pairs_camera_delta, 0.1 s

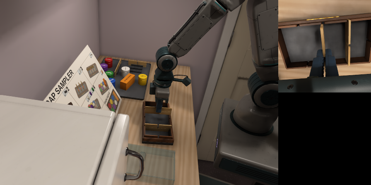R 78 65 925, -7 81 59, -3 59 -81, 3. Camera 1521, 7 -81 -58

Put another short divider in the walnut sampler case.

position x=+0 y=+4 z=+2 rotation rx=-0.1 ry=-0.3 rz=-0.1 grip=-3
